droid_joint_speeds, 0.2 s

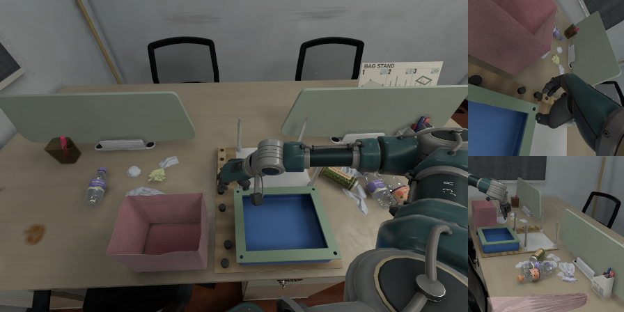R joints 64 71 -90 123 54 -42 6, 448 -184 903, 12 -16 -98, 61 79 -6, 47, tips 15 16 124, 23 78 125, 6 78 126, -10 40 66, -21 39 59. Torso joints 751. Base. Head -24 49. Camera 124 -36 1470, 60 -26 -76, -41 -91 0

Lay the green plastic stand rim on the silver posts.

[-0.04, 0.69, -0.15, 0.14, 1.09, 0.39, -1.41, 0.50, 0.000, 0.000, 0.000, 0.000, 0.000, 0.000, 0.000, 0.000, 0.000, 0.000, 0.000, 0.000, 0.000, 0.000, 0.000, 0.000, 0.000, 0.000, 0.00, 0.00, 0.00]
